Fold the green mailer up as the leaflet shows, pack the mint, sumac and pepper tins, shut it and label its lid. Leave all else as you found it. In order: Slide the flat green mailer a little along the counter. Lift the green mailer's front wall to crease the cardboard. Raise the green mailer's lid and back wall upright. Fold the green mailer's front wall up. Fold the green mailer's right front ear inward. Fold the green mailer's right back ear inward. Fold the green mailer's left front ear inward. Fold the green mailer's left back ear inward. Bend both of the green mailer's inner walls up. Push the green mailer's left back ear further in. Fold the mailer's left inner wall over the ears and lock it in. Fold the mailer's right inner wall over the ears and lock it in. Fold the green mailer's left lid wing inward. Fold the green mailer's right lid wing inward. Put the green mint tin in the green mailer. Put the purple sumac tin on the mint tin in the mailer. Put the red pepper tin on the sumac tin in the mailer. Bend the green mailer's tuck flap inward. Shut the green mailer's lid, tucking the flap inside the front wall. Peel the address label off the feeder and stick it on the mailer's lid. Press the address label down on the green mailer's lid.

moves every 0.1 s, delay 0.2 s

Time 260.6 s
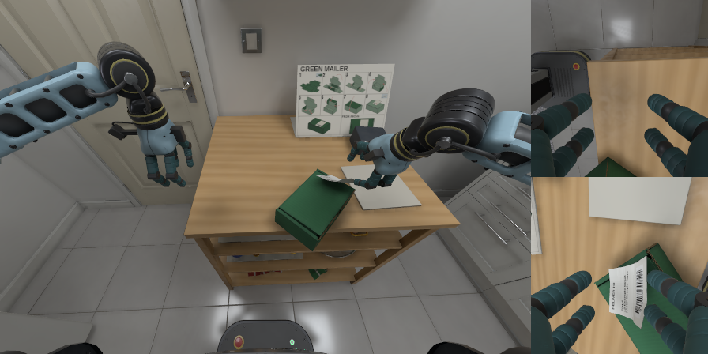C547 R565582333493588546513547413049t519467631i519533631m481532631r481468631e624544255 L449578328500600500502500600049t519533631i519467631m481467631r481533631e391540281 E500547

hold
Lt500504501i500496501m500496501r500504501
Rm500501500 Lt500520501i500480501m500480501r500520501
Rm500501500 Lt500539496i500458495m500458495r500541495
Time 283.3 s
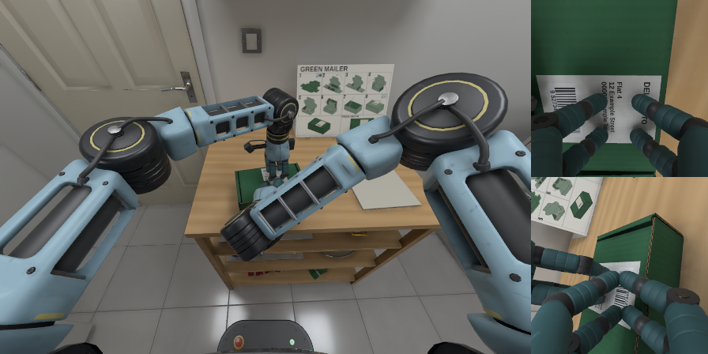C547 R512600330534549580528576442000t519494630i519507630m481509630r481495630e554530299 L510603352500600502484498599021t519518631i519481631m481481631r481518631e450545304 E500547

hold
Lr500504501
hold
R500499500t500501500i500498499m500498500r500501500
R500497500t500496500i500503500m500501500r500497501 Lt500503501
R501496499t500491500i500508500m500505500r500492501
R501495498t500491500i500509501m500506501r500490501 Lr500504502
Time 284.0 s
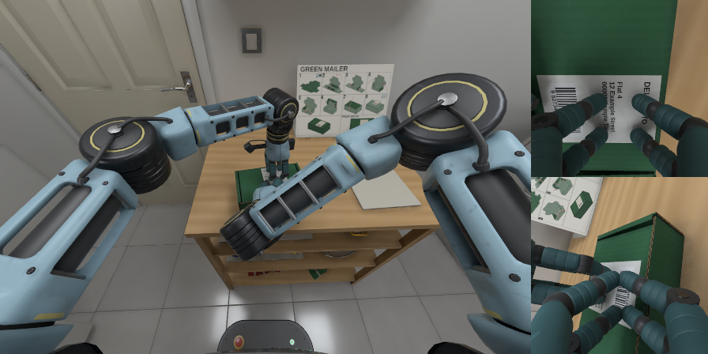C547 R511600330534549580528576442000t519494631i519507630m481509630r481495630e554530299 L510603352500600502484498599021t519519631i519481631m481481631r481518631e450545304 E500547

R501496496
R501497495
R501499494i500501500e497495498 Lt500504502
R501500493e496493497 Lr500505502
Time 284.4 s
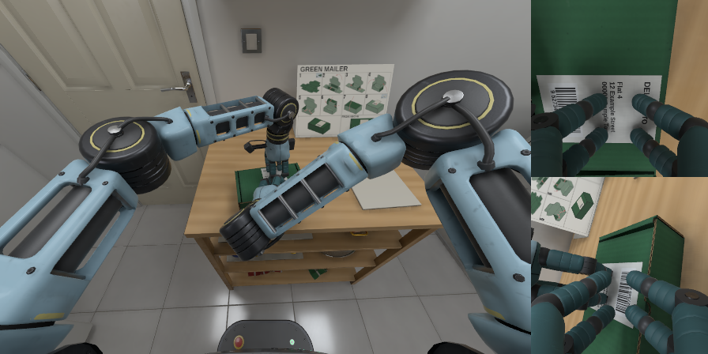C547 R512599330534549580528576442014t519485631i519515631m481514631r481487631e555530299 L510603352500600502484498599021t519519631i519481631m481481631r481518631e450545304 E500547

R501500493e494491496
R501500493500500500500t500501500i500499500e494491496
R502500493e495492496
R502500493
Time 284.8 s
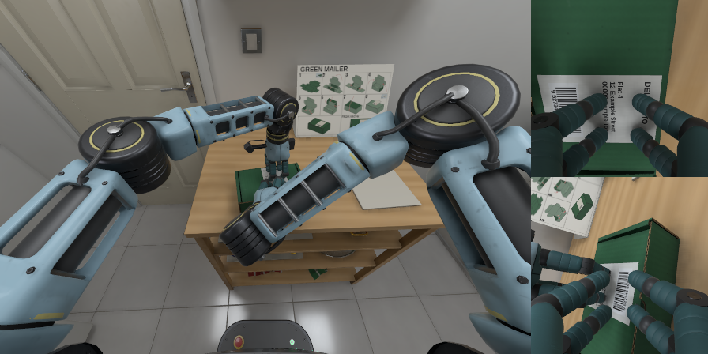C547 R512599328534549580528576442016t519484631i519516631m481515631r481485631e553528298 L510603352500600502484498599022t519519631i519481631m481481631r481519631e450545304 E500547

R502500493
R501500493
R501500493
R501500493e496495498 Lr500505501
